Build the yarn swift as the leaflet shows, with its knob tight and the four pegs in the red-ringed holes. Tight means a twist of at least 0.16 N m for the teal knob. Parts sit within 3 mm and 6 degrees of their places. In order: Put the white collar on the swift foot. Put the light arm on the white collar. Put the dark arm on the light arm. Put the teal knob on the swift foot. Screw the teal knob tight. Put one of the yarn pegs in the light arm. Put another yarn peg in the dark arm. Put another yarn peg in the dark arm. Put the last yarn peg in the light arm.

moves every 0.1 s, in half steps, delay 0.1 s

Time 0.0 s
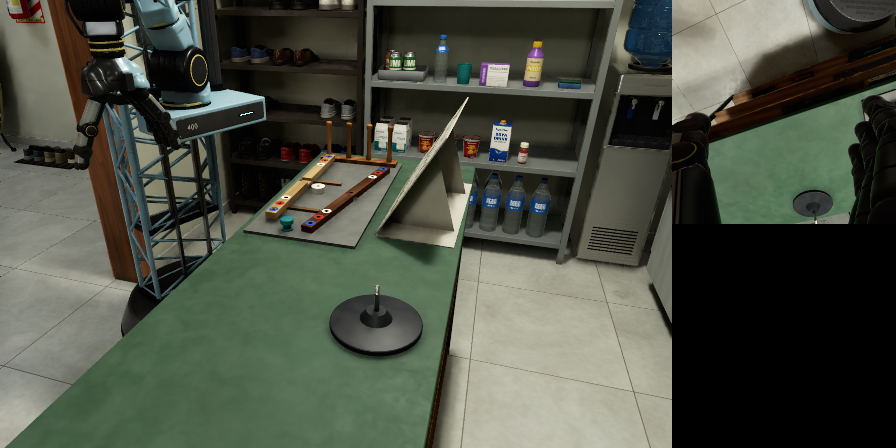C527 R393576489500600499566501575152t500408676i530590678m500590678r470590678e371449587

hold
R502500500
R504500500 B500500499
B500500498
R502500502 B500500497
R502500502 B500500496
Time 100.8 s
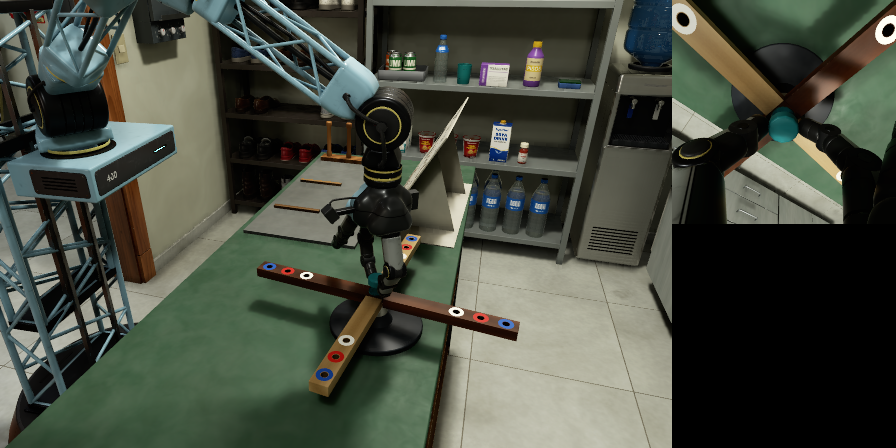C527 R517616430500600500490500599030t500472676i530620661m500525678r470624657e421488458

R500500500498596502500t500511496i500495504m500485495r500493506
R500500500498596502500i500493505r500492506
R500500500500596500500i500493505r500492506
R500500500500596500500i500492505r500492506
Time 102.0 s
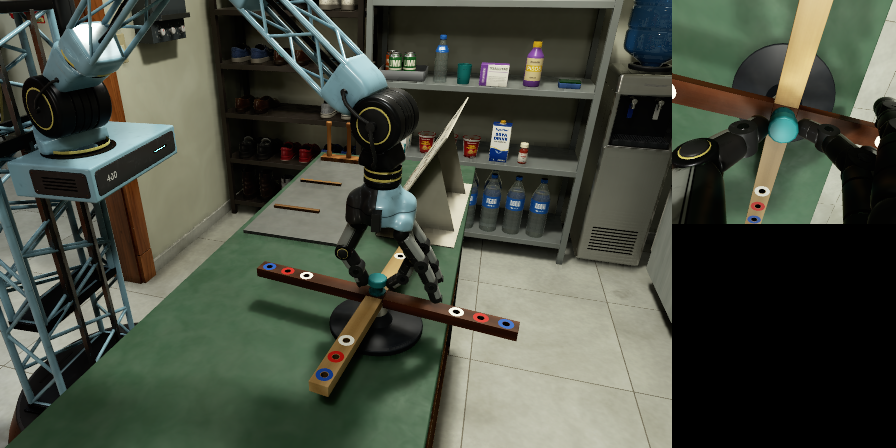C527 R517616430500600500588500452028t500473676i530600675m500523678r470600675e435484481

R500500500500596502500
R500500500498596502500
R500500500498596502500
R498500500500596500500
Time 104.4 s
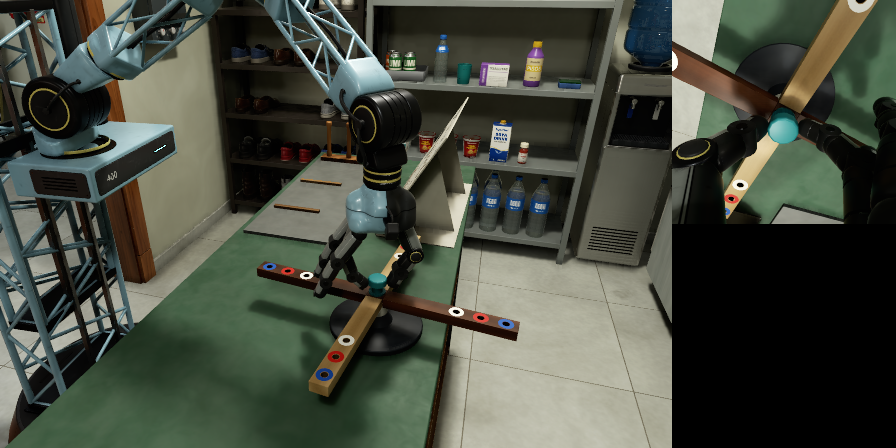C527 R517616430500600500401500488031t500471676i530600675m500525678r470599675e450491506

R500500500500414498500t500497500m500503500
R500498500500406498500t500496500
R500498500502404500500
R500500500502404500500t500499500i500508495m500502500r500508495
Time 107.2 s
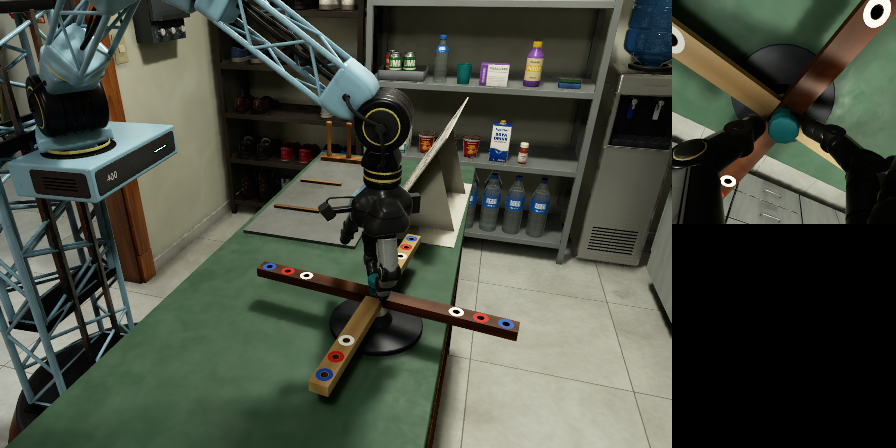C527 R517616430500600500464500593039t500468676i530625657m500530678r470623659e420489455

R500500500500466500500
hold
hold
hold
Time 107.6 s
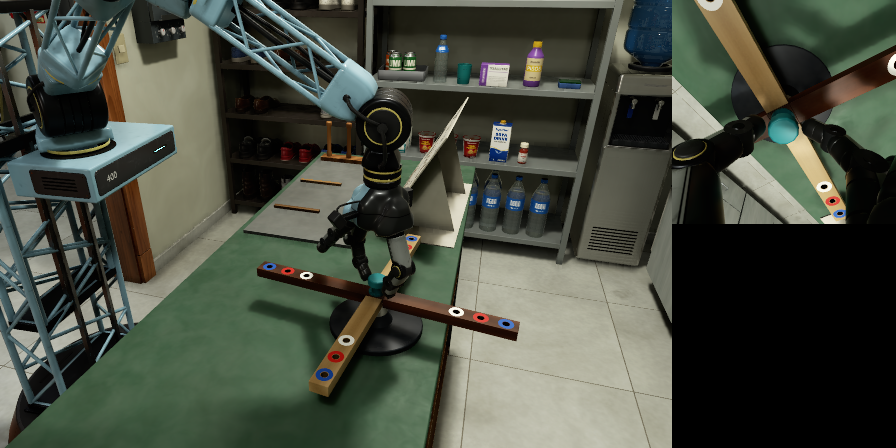C527 R517616430500600500443500582039t500468676i530625657m500530678r470623659e419490454

R500500500500508500500t500504500m500496500r500502498
R500500502500518500500t500507500m500493500
R502500502500526500500t500505500m500495500
R500500500500538500500t500501500m500495500
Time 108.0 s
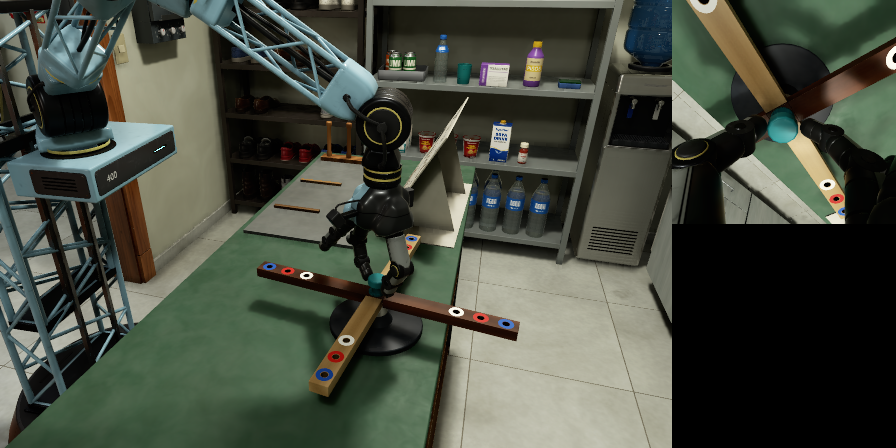C527 R517617431500600500451500587031t500471676i530625657m500525678r470622659e420490455

R500500500500560500500t500502499m500498499
R500502502500582500500t500507498i500497503m500489497r500501499
R500502502500592500500t500514496i500493506m500481493r500497502e517490527
R500500500500592502500t500517494i500493506m500477491r500493505
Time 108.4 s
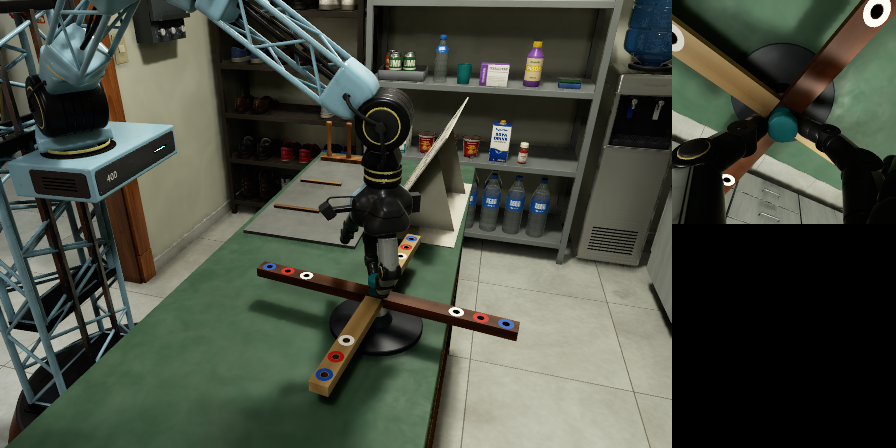C527 R517617431500600500498500600029t500471676i530623658m500523678r470621660e422487460

R500500500500594502500i500492506r500493506
R500500500498596502500t500517494i500492506m500477491r500495503
R500500502498598500500i500492506r500498502
R500500502500598500500i500492505r500496502
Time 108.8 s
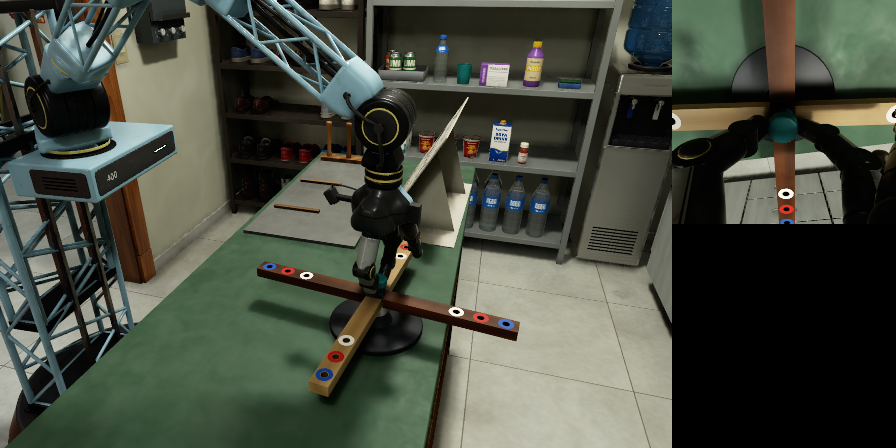C527 R517617430500600500571500571027t500473676i530612667m500523678r470610669e427485468

R500500500500598500500i500492505r500493504
R500500500500598502500i500493504r500493504
R500500502498596502500i500492504r500493504
R500500502498596502500
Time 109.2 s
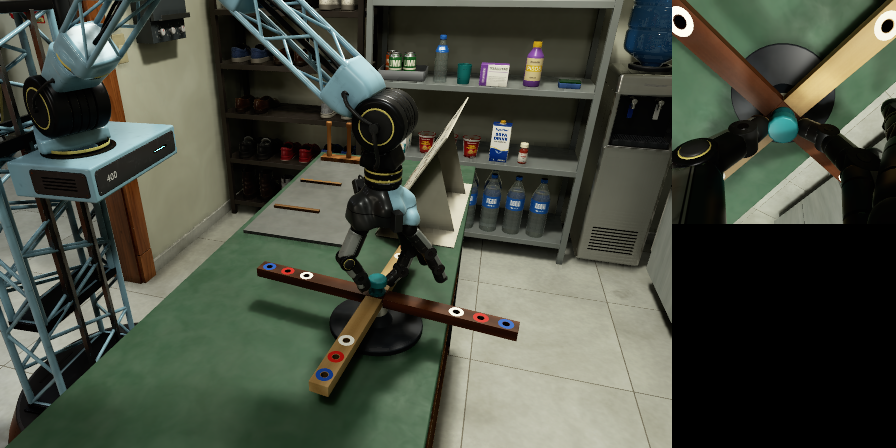C527 R517617430500600500600500505027t500473676i530603673m500523678r470602673e431484475

R500500502500598502500i500494503r500496502
R500500500500598500500i500494503r500497501
R500500502500594500500
R500500502500578502500r500497501
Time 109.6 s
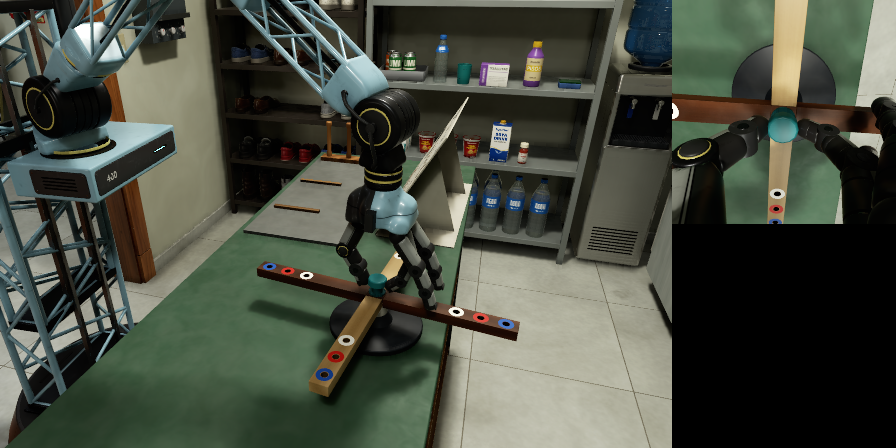C527 R517617430501600500583500445027t500473676i530596676m500523678r470598675e435484483

R500500502500562502500
R500500502500556502500
R500500502500556502500
R500500502500554502500
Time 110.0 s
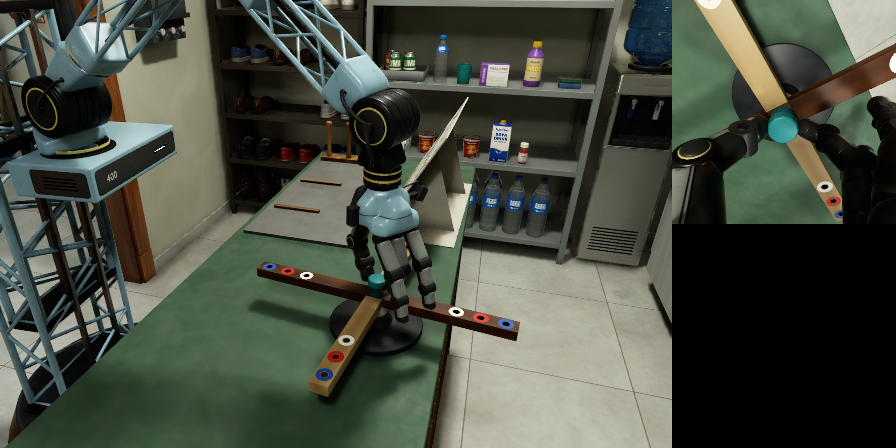C527 R517617430500600500543500410027t500473676i530595677m500523678r470596676e439485487

R500500502500552500500
R500500502500544500500
R500500502500536500500
R500500500500532502500
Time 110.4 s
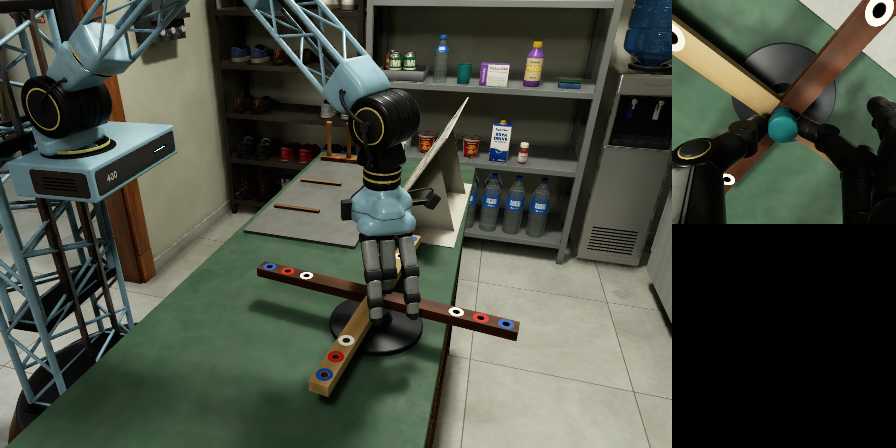C527 R517617430500600500510500401027t500473676i530595677m500523678r470596676e440485491

R500500500500532502500
R502500500500532500500
R500500500500532500500
R500500500500532500500
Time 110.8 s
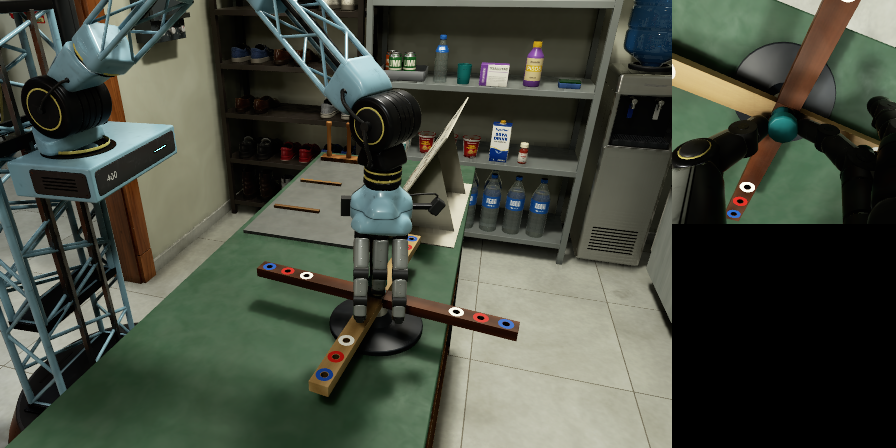C527 R517617430500600500489500401027t500473676i530595677m500523678r470596676e442486494

R500500500500532500500
R500500500500532500500
R500500500500532500500
R500500500500532500500
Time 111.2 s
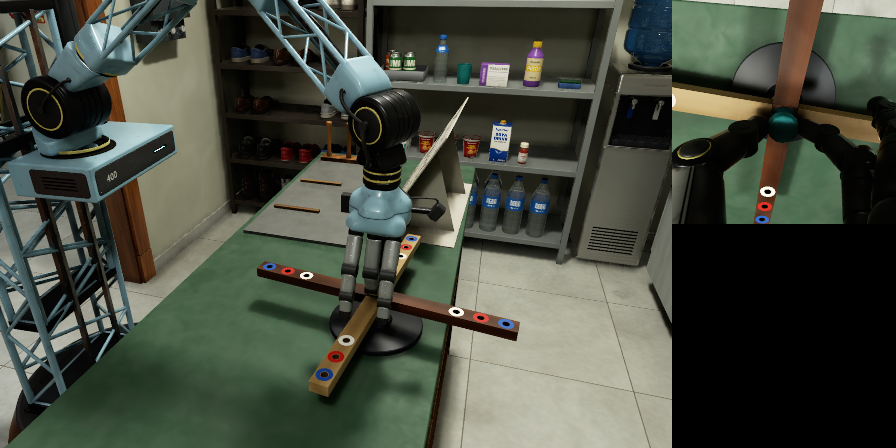C527 R517617430500600500465500406027t500473676i530595677m500523678r470596676e444487496

R500500500500532500500
R500500500500532500500
R500500500500532500500
R500500500500532500500
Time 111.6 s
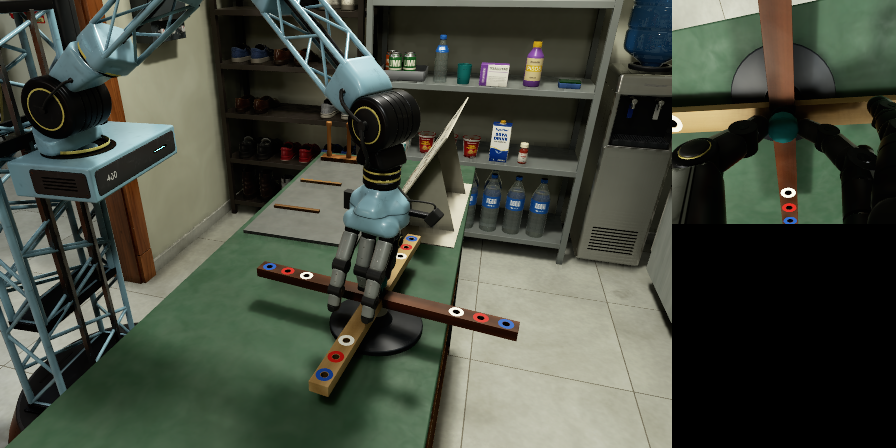C527 R517617430500600500441500419027t500473676i530595677m500523678r470596676e445487499

R500500500500532500500
R500500500502534500500
R500500500500532500500
R500500500500524500500
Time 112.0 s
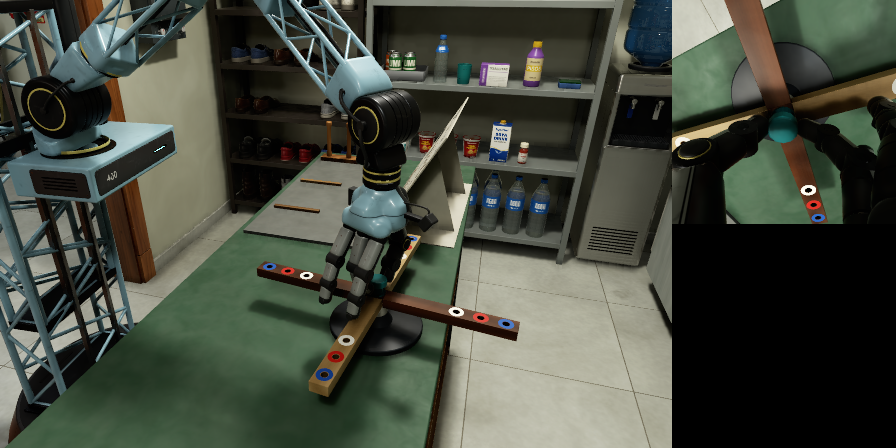C527 R517617430500600500426500433027t500473676i530595677m500523678r470596676e447488501

R500500500500516500500
R500500500500494500500
R500500500500488500500
hold
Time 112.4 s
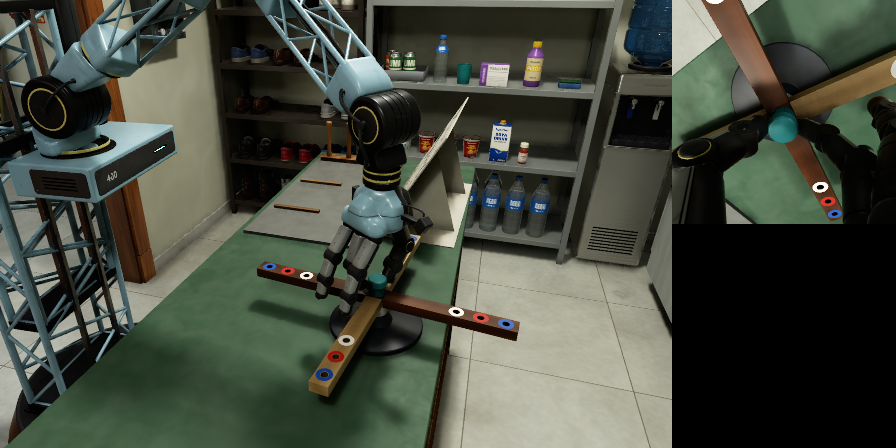C527 R517617430500600500423500436027t500473676i530595677m500523678r470596676e447488501

hold
hold
R500500500500510500500
R500500500500518500500
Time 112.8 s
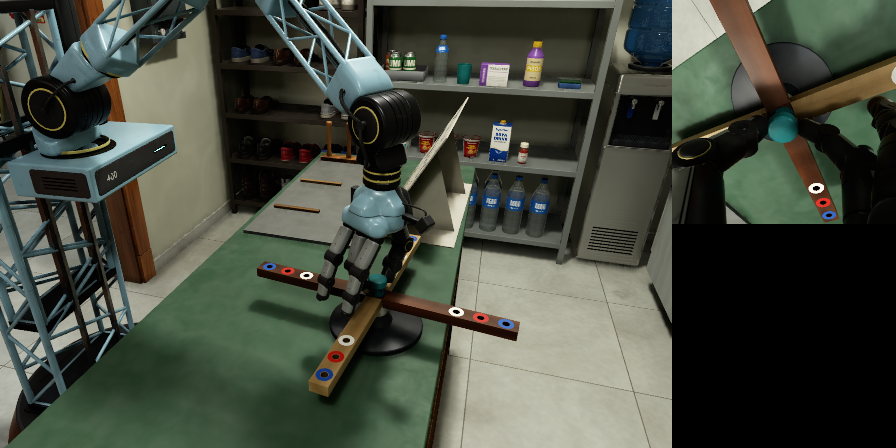C527 R517617430500600500422500437027t500473676i530595677m500523678r470596676e447489502

R500500500500514500500
hold
hold
R500500500500496500500t500512496m500483494r500499500
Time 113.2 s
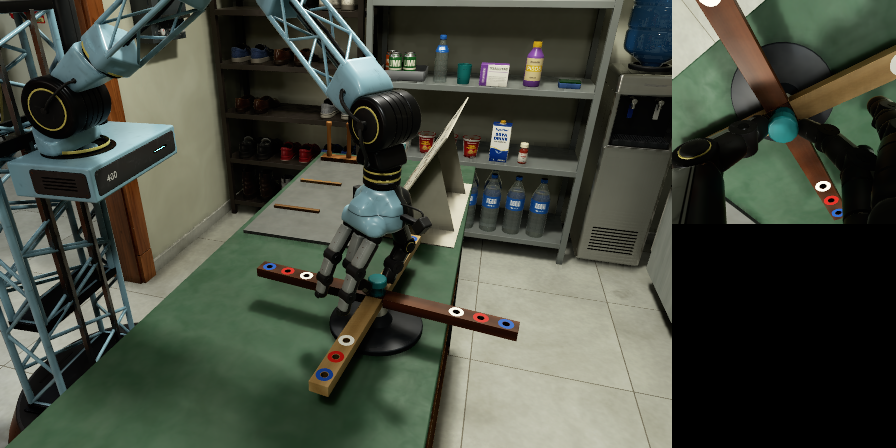C527 R517617430500600500419500442027t500473676i530595677m500523678r470596676e447489502

R500500500500492500500t500504499m500494498
R500500500500494500500t500499500m500500501r500501500
Rm500501500r500501500
Rt500499500
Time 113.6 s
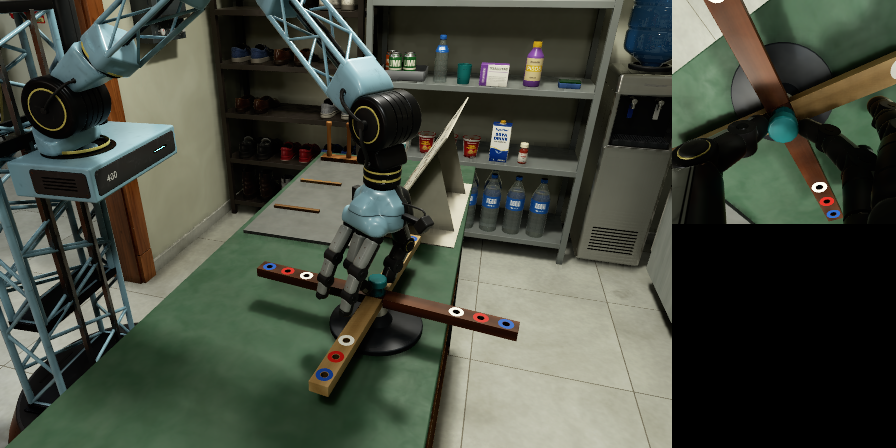C527 R517617430500600499421499438032t500470676i530595677m500525678r470596676e447489502

Rt500499500
Rt500497500m500502500
Rt500493500i500510495m500508500r500509495
R500498500t500490500i500517491m500512500r500517490
R500490500t500489500i500523486m500512500r500517490
R500480502t500489500m500511500r500515490
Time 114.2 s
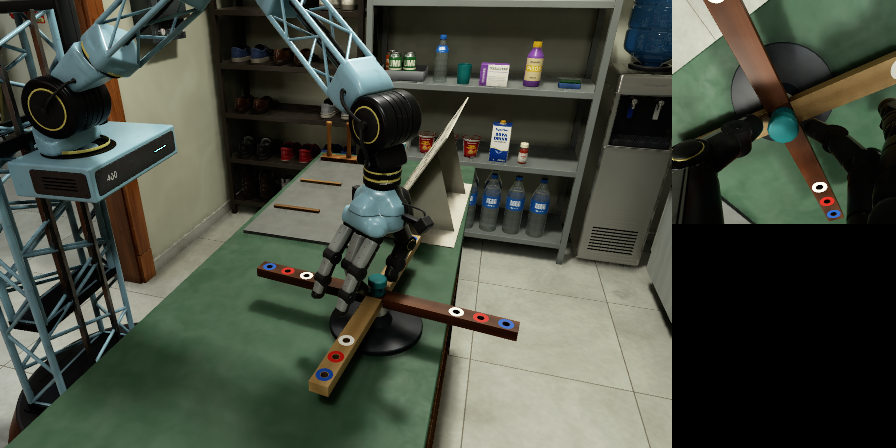C527 R517615430500600499421499438054t500460676i530615665m500538678r470613666e447488502

R500462506500498500500t500490500i500510492m500509500r500512491
R499444516i500506494r500509493
R502432538500494500500i500505496r500506495
R503436564500490500500
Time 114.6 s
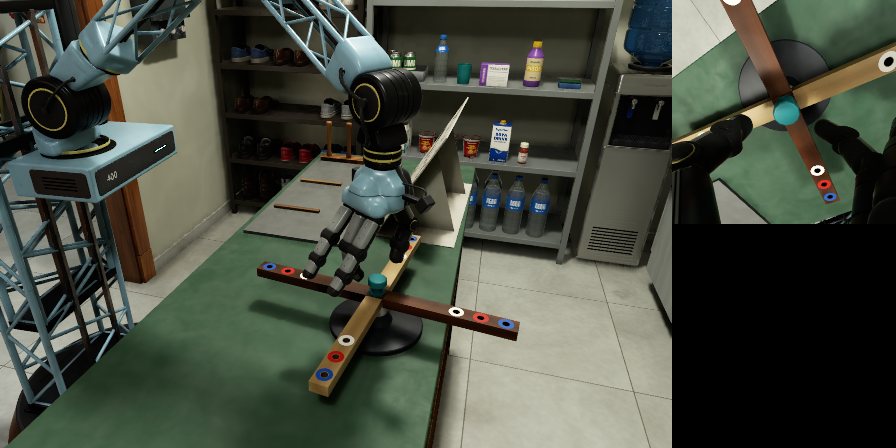C527 R517605434500600499423500437068t500453676i530619662m500545678r470623658e443482506

R505452586500488500500m500501500
R505468600500486500500i500505496
R506484608500484500500
R506492612500484502500i500502498
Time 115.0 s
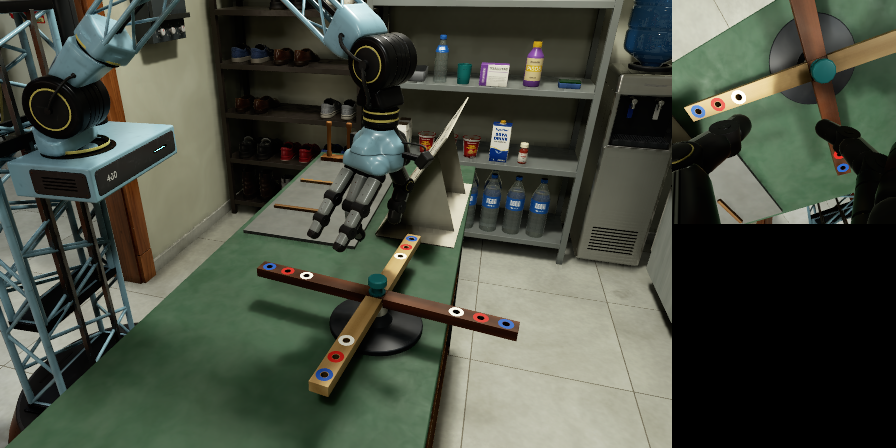C527 R518598458501600499431500428070t500452676i530624657m500545678r470624657e437473517

R506498612500484502500
R506498612500484500500
R506498612500484500500
R506498612500482502500
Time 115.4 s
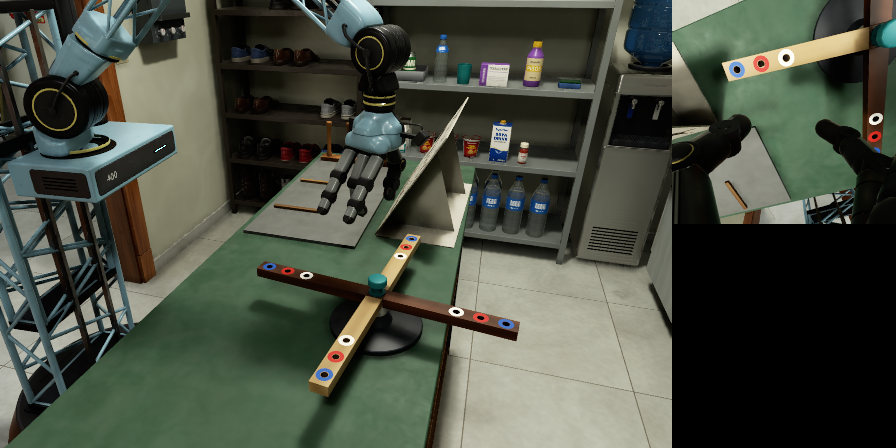C527 R520597479501600498438499421070t500452676i530625657m500545678r470624657e432469529

R506500612500482502500
R506498612500484500500
R506498612500484500500
R506498612500484500500
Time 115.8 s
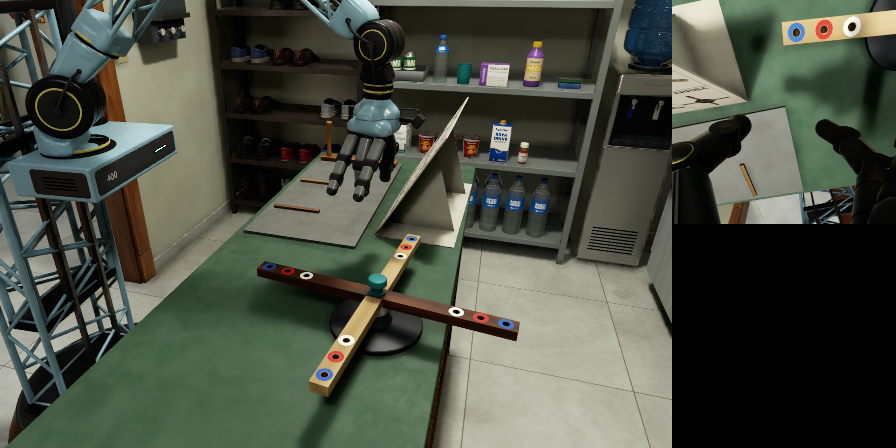C527 R521597503501600498449499414070t500452676i530625657m500545678r470624657e429466539

R506500612500484500500
R506498612500484500500
R506498612500484502500
R506498612500484502500
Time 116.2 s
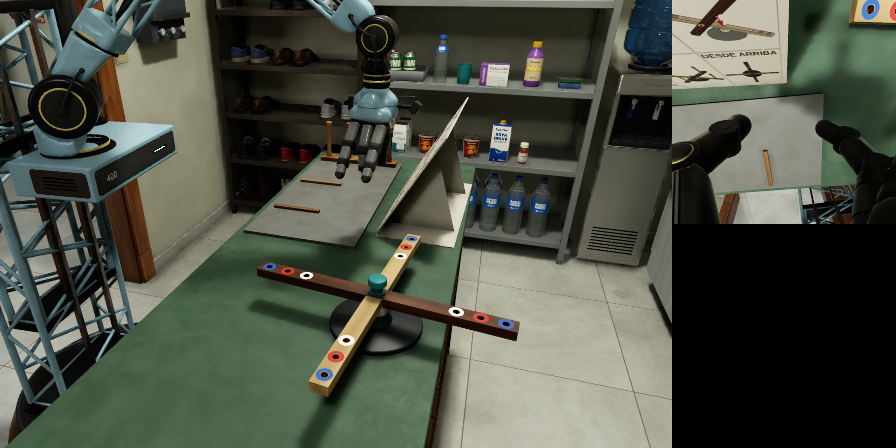C527 R523597527501600497459498409070t500452676i530625657m500545678r470624657e426466549

R506500612500484500500
R506498610500484500500
R506498610500484500500
R506498612500484500500
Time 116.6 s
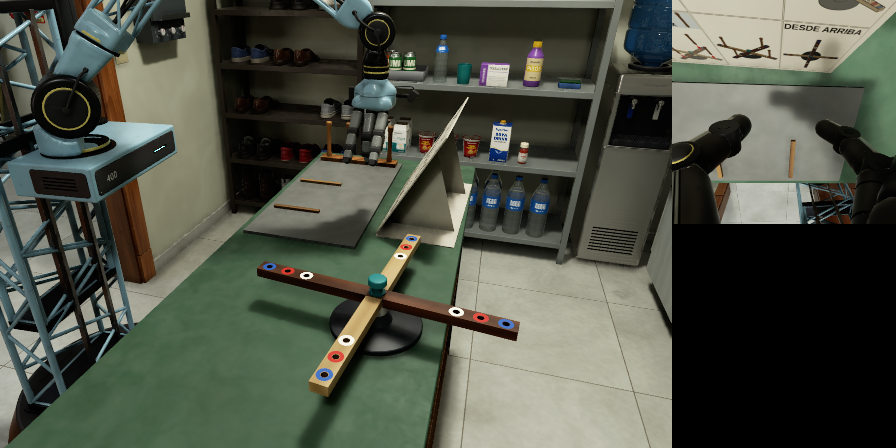C527 R525596555501600497472497404070t500452676i530625657m500545678r470624657e425467558

R506498612500484500500
R506498612500484500500
R506500612500484500500
R506500612500482500500
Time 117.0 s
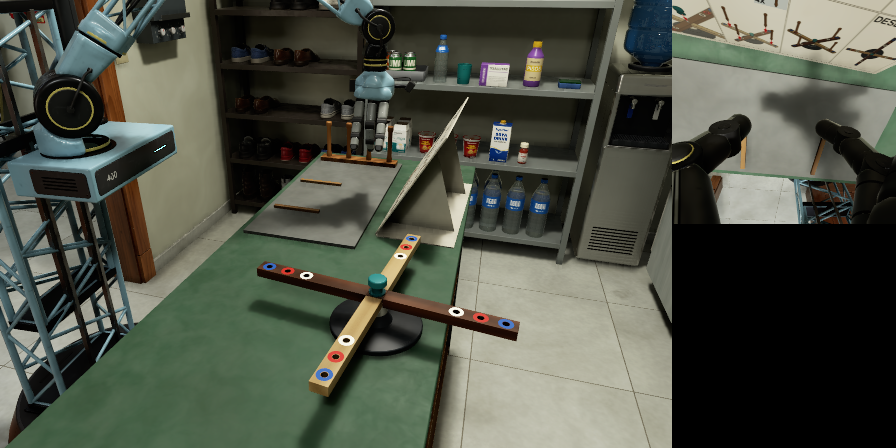C527 R526596576501600496482496402070t500452676i530625657m500545678r470624657e425471568

R506498612500482500500
R506498610500484500500
R506500612500484500500
R506500610500484500500
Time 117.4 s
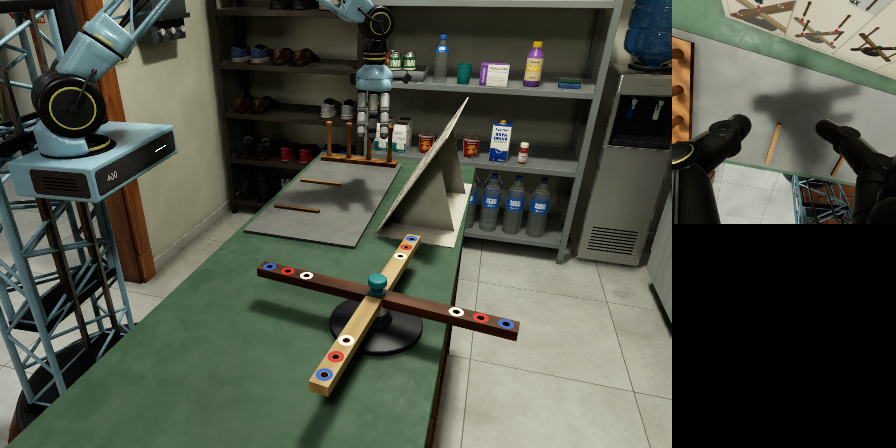C527 R528596603501600495497496400070t500452676i530625657m500545678r470624657e426476577

R506498612500484500500
R506498612500484500500
R506500612500484500500
R506502608500484500500
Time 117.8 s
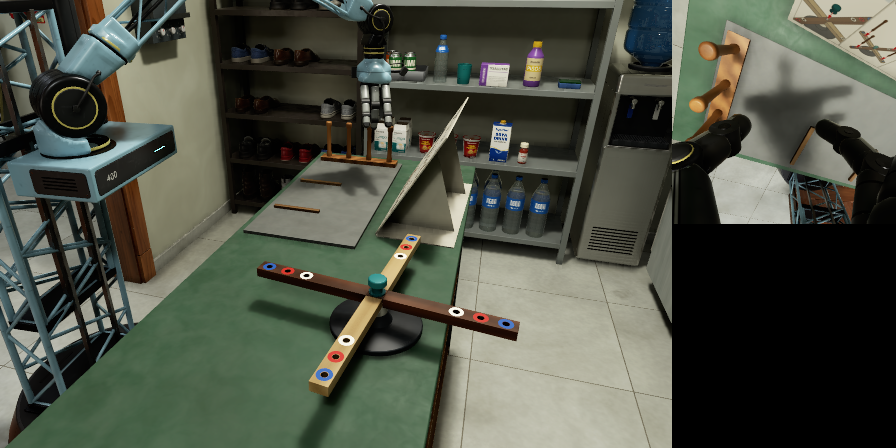C527 R529596625501600495507495400070t500452676i530625657m500545678r470624657e428485587

R507506600500484500500
R505510588502486500500
R505514564502490500500
R502514538502492500500
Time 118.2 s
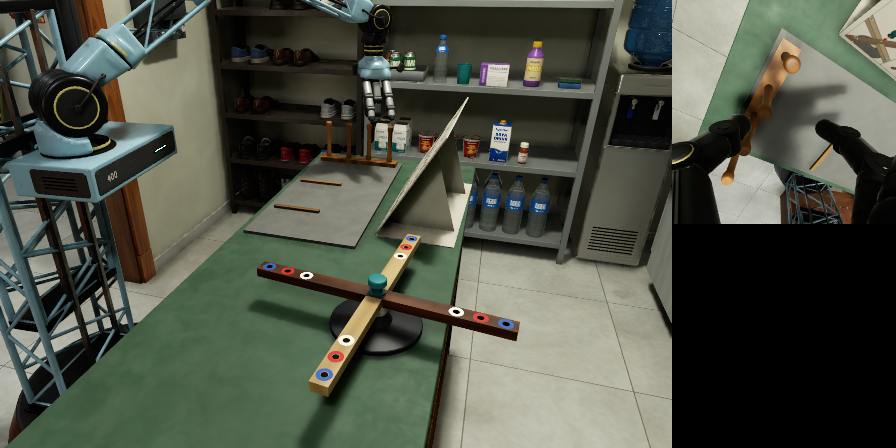C527 R530598644501600494517494402070t500452676i530625657m500545678r470624657e432495595

R501510520
R500506508500498500500
R500502502
hold
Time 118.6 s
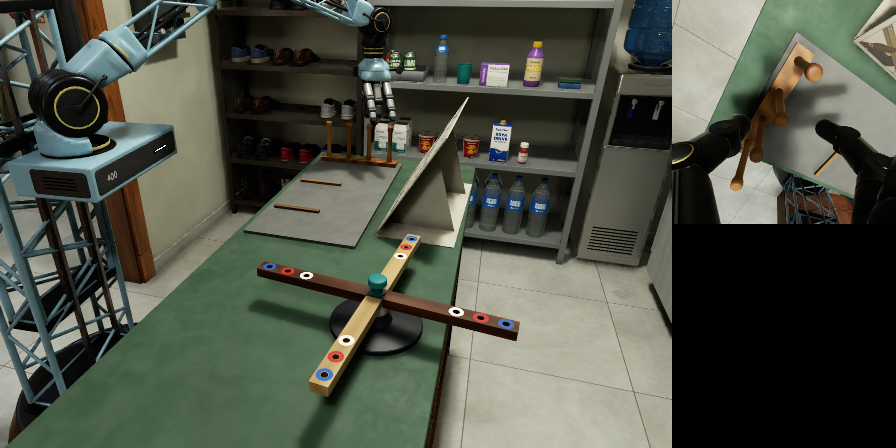C527 R531599646501600494519494402070t500452676i530625657m500545678r470624657e433498596

hold
R498506498t500502500m500498500
R496518498t500505500m500495500
R494534498t500509500m500491500
R492548498t500511500m500489500
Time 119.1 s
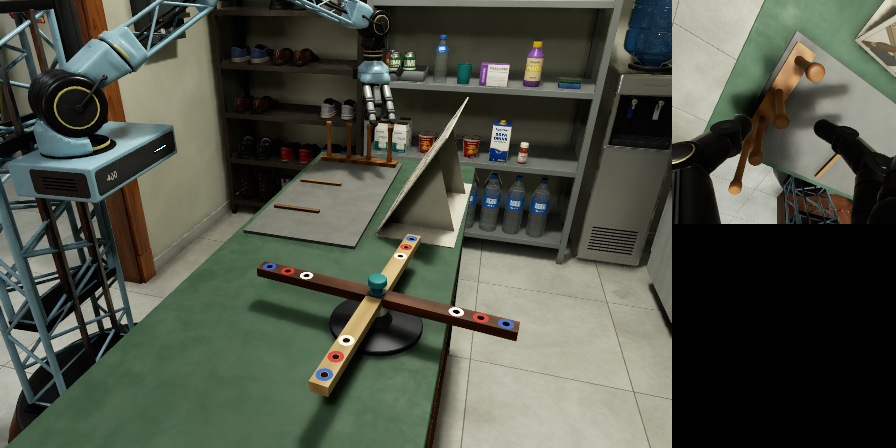C527 R530603646501600495519494402061t500456676i530625657m500541678r470624657e433498597

R494556498t500512500m500489500
R498556500t500512500m500489500
R500542500t500512500m500489500
R500524500t500512500m500488500
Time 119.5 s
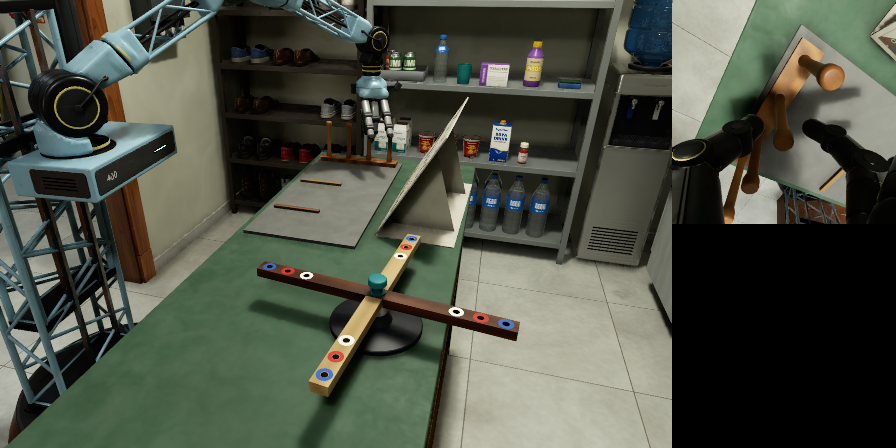C527 R529615646501600494519494402030t500471676i530625657m500525678r470624657e434502598

R498510498t500512500m500488500
Rt500505500m500498500
Rt500505498i500498502m500493497r500498501
Rt500502500i500500499m500498500r500501500
